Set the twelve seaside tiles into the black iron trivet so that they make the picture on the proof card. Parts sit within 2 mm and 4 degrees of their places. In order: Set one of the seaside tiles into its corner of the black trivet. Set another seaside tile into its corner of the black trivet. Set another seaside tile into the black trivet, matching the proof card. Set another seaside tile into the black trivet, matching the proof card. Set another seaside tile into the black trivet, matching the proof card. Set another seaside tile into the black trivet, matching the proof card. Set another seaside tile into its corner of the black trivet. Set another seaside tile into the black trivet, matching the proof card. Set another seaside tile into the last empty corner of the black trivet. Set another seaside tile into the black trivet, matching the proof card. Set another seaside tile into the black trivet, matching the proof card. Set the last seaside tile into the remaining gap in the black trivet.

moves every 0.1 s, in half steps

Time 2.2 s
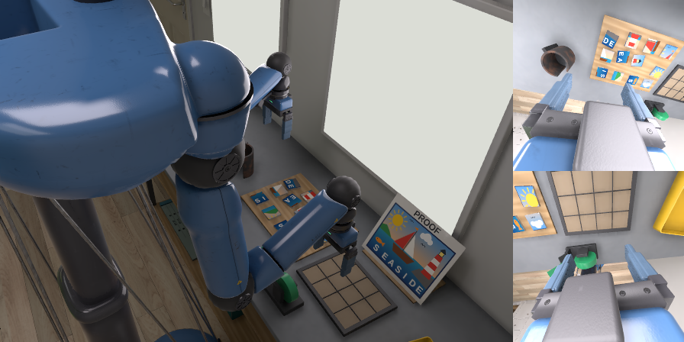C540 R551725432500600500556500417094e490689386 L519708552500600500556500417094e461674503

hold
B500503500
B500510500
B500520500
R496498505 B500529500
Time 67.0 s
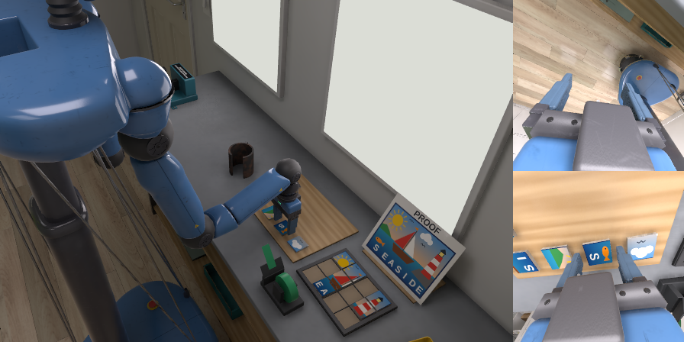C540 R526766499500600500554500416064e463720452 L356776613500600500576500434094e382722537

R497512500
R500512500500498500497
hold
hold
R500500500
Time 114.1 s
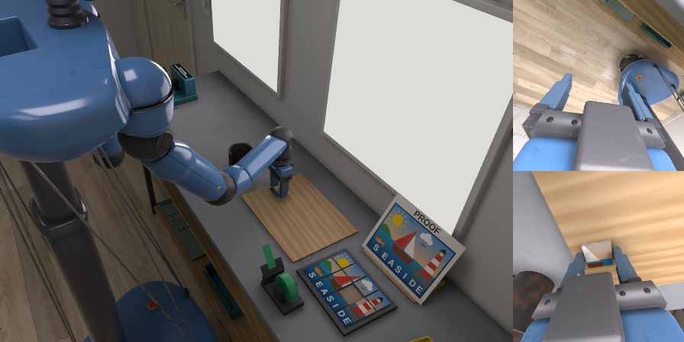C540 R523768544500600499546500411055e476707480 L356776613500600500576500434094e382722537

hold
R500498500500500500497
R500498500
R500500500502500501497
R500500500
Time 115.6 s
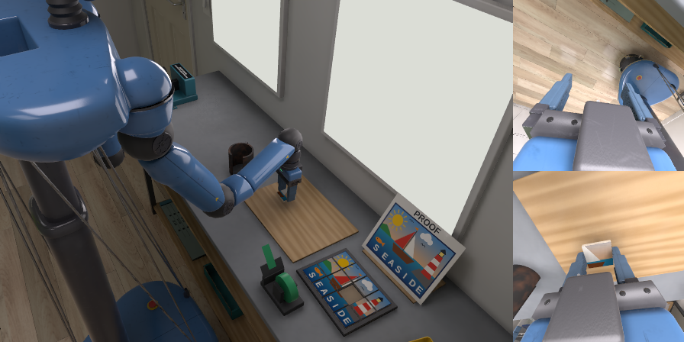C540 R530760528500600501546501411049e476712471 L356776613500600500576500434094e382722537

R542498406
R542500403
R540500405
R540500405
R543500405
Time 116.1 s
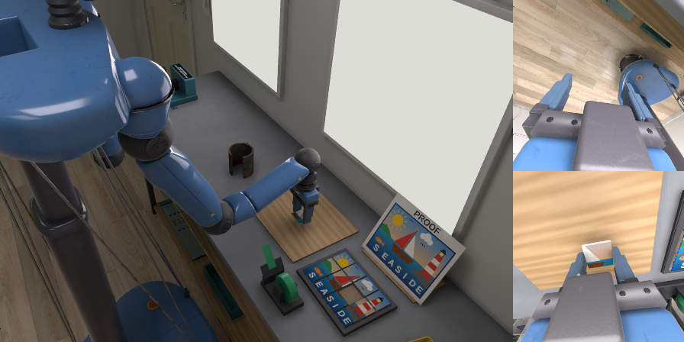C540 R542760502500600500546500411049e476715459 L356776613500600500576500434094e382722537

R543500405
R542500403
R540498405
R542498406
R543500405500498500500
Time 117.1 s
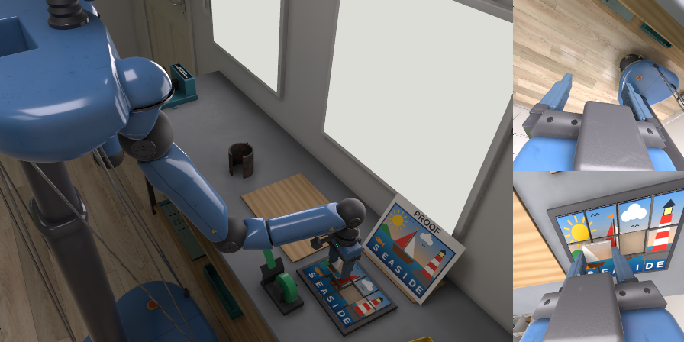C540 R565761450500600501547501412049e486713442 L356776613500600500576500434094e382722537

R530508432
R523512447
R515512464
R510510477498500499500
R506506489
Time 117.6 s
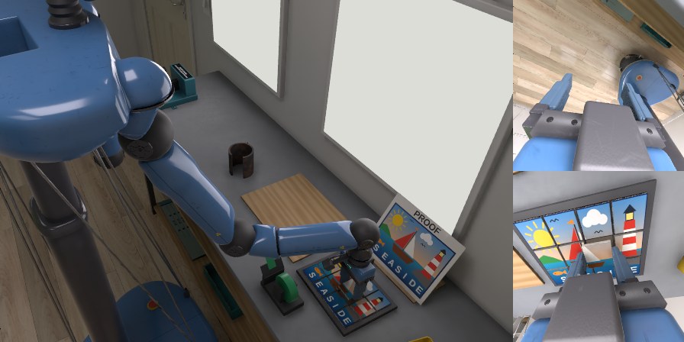C540 R570764437500600500547500412049e491711438 L356776613500600500576501434094e382722537

R504502495
hold
hold
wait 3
R498506499
R498512499
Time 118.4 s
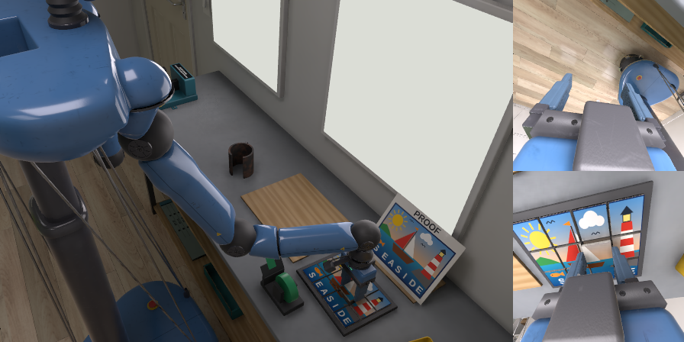C540 R571765436500600500547500412049e491711438 L356776613500600500576501434094e382722537

R498514499
R500510500500500500507
R500506500
hold
hold
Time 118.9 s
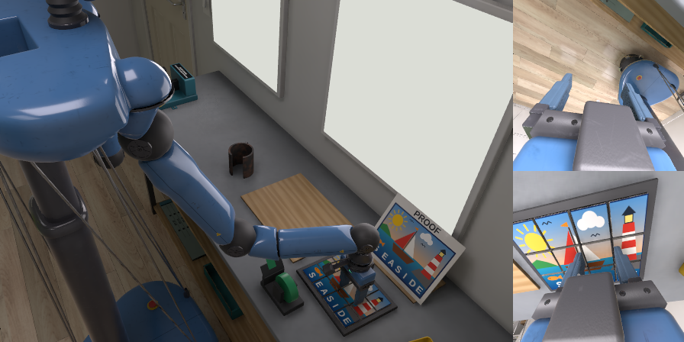C540 R571767436500600500547500412056e491711438 L356776613500600500576501434094e382722537

R498498499
R495482494
R493468487500500500538
R485460473
R476458459
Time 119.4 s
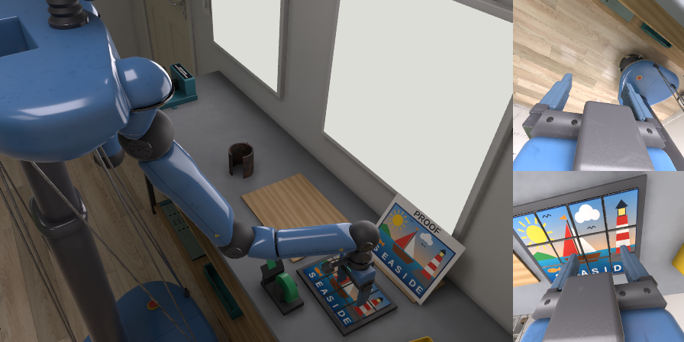C540 R569761433500600500547500412085e489711437 L356776613500600500576501434094e382722537

R467464442
R460472431
R456482423
R454488419
R455494425
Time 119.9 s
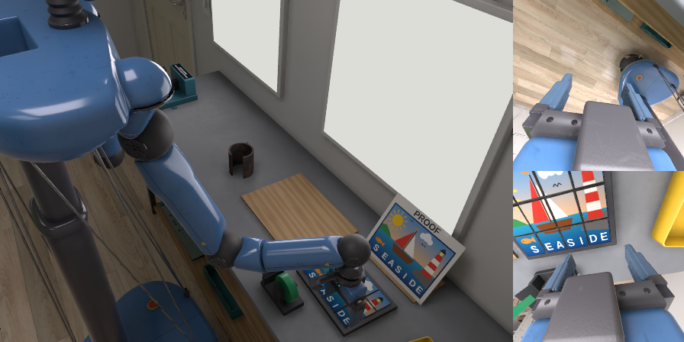C540 R558754414500600500547500412094e482715431 L356776613500600500576500434094e382722537

R460498431
R467500442
R474500455
R482500468
R487500480
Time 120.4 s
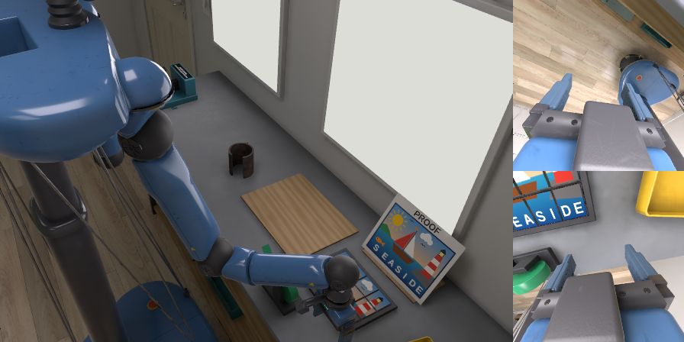C540 R550754399500600500547500412094e477716427 L356776613500600500576500434094e382722537

R493500490
R498500496
hold
hold
hold
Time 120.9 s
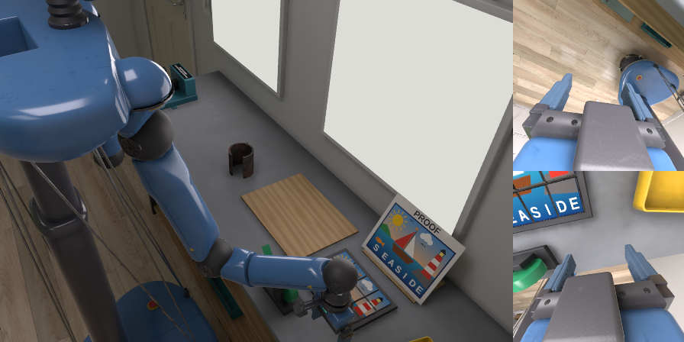C540 R549754398500600500547500412094e477716426 L356776613500600500576501434094e382722537

hold
hold
hold
hold
hold
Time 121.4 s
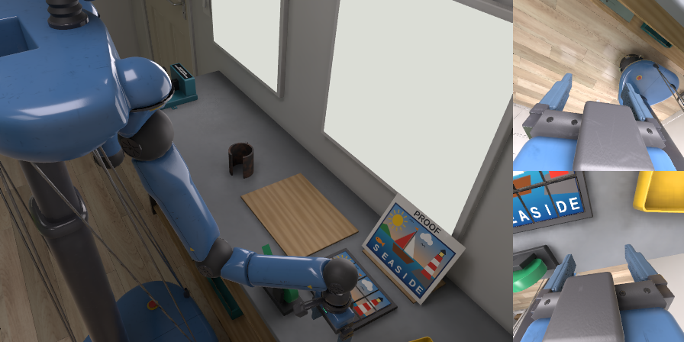C540 R549754398500600500547500412094e477716426 L356776613500600500576501434094e382722537

done
